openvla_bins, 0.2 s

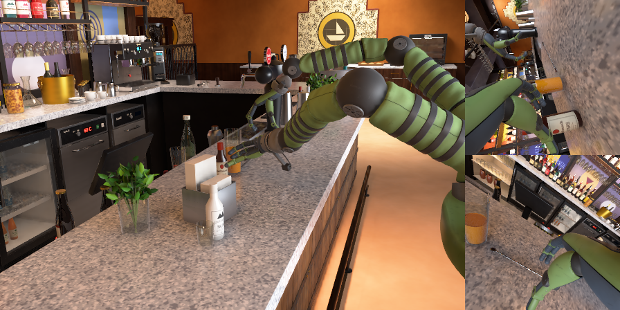R 131 -106 1709, 6 96 26, -93 -3 35, 80, tips 15 -7 144, 23 88 144, 6 88 143. L -5 14 1433, -88 38 29, -15 35 -92, 76, tips 15 4 144, 23 -87 144, 6 -87 144. Camera 488, -3 -96 -27

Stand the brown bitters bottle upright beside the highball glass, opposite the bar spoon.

128 128 128 128 128 128 174 128 128 128 128 128 128 128 128 128 145 107 119 128 128 128 164 128 128 128 128 128 128 128 128 128
